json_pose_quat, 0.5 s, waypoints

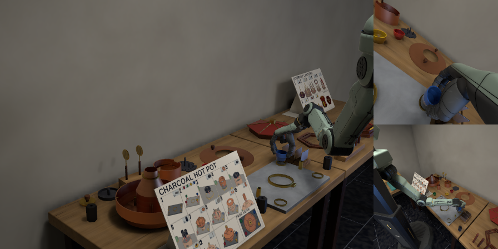R 243 -639 79, 0 0 -100, 81 -59 0, 48, tips 20 21 148, 31 88 150, 8 88 150, -14 51 67. Base. Camera 535 1250 872, 9 -94 -34, -99 -10 2
{"arm": {"position": [0.243, -0.639, 0.079], "rotation": [0.000, 0.891, 0.453, 0.001], "gripper": 0.048, "thumb": [0.020, 0.021, 0.148], "index": [0.031, 0.088, 0.150], "middle": [0.008, 0.088, 0.150], "ring": [-0.014, 0.051, 0.067]}, "base": [0.000, 0.000, 0.000]}

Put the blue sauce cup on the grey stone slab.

{"arm": {"position": [0.240, -0.640, 0.070], "rotation": [0.002, 0.892, 0.452, -0.002], "gripper": 0.033, "thumb": [0.020, 0.034, 0.147], "index": [0.030, 0.082, 0.149], "middle": [0.008, 0.081, 0.148]}}
